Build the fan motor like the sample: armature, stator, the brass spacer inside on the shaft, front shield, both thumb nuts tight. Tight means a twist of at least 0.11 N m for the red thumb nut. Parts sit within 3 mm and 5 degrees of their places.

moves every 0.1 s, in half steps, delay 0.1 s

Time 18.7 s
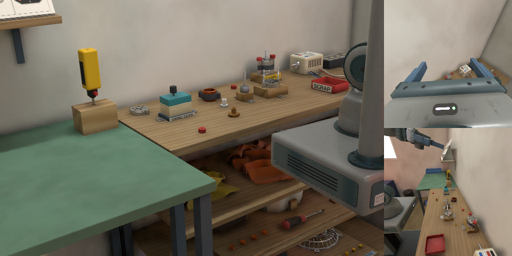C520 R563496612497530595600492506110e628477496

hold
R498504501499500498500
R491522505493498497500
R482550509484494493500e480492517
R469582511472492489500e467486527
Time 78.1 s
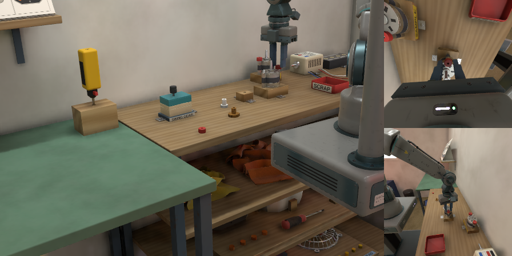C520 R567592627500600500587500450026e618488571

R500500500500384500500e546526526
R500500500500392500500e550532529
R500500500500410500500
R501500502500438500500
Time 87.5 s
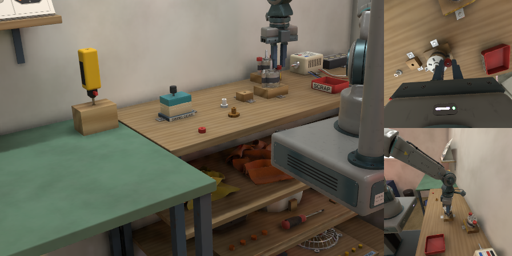C520 R567592627500600500596500529019e618488572

R500500500500530500500
R500502500500558500500
R500502500500584500500
R500502500500604500500
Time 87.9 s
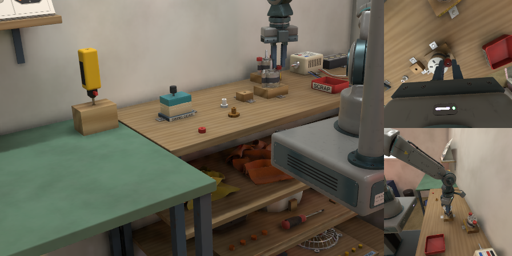C520 R567592627500600500600500499019e614486570

R500502500500612500500
R500502500499614498500
R500502500499614498500
R500502500499614498500
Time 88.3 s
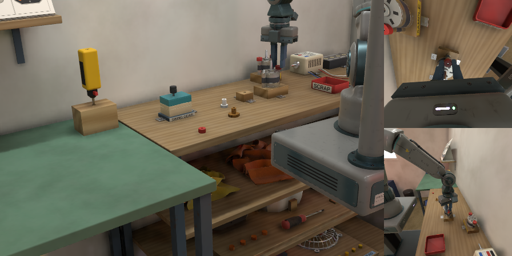C520 R567592627500600500566500425019e607484566

R500502500499614498500
R500500500499614498500
R500500500499614498500
R500500500499614498500
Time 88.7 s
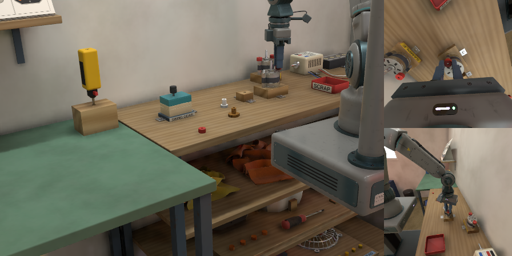C520 R567592627500600500487500401019e601482564

R500500500499614498500
R500500500500614500500e484498493
R500500500500614500500
R500500500500614500500
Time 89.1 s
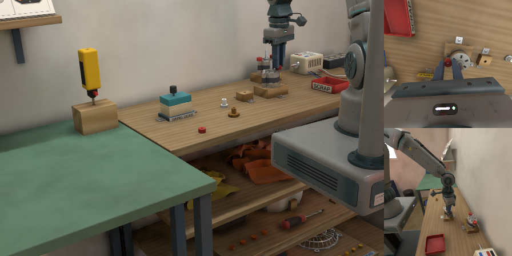C520 R567592627500600500416500445019e597482562

R500500500500614500500
R500500500500614500500
R499500498500614500500
R499500498499614498500
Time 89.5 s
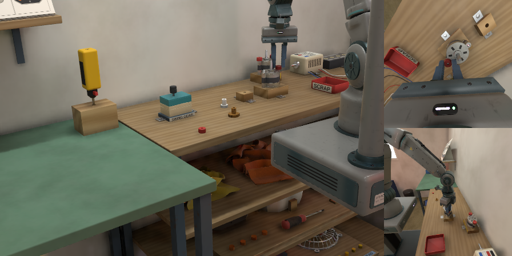C520 R567592627500600500404500528019e592482560

R500500500499614498500
R500500500500614500500
R500500500500614500500
R500500500499614498500
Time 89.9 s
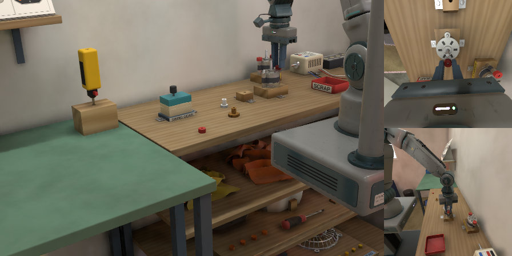C520 R567592627500600500458500591019e587482559

R500500500499616498500
R500500500499614498500e485502495
R500500500500614500500
R500500500500614500500
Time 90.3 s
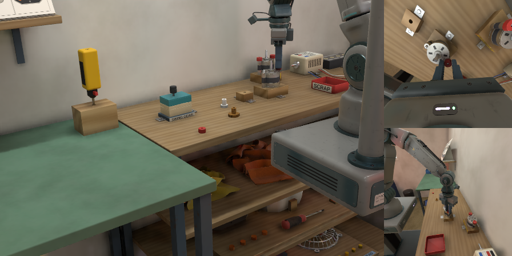C520 R567592627500600500541500591019e583482557

R500500500500614500500
R500500500500610500500
R500500500499590498500e453508488
R502502499499566498500e420518480
